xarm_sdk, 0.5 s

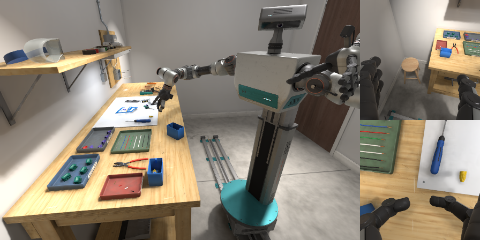R 560 -398 101, 43 -7 -90, -19 -98 -1, 30, tips 0 -25 129, 23 102 130, 0 23 131, -23 102 130. L 352 365 415, 86 -12 -50, -19 -98 -9, 126, tips 0 76 145, 23 -74 147, 0 -74 147, -23 -74 147. Base. Camera 908 616 543, -40 -80 -44, -89 46 -2
right.set_servo_cartesian([559.8, -398.3, 101.5, -179.2, -25.7, -11.5])
right.set_gripper_position(200)
right.move_thumb(0.0, -24.8, 128.7)
right.move_index(23.0, 102.2, 129.6)
right.move_middle(0.0, 22.6, 131.0)
right.move_ring(-23.0, 102.2, 129.6)
left.set_servo_cartesian([352.1, 365.5, 414.7, -169.8, -59.7, -19.9])
left.set_gripper_position(850)
left.move_thumb(0.0, 75.8, 144.9)
left.move_index(23.0, -74.1, 146.5)
left.move_middle(0.0, -74.1, 146.5)
left.move_ring(-23.0, -74.1, 146.5)
base.move(0.0, 0.0, 0.0)

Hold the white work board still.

right.set_servo_cartesian([573.2, -489.6, 80.9, -180.1, -7.4, -19.6])
right.set_gripper_position(204)
right.move_thumb(0.0, -25.2, 129.2)
right.move_index(23.0, 101.5, 130.2)
right.move_middle(0.0, 22.7, 130.9)
right.move_ring(-23.0, 101.5, 130.2)
left.set_servo_cartesian([352.7, 365.3, 414.5, -169.7, -59.7, -19.9])
base.move(0.0, -0.1, 0.0)
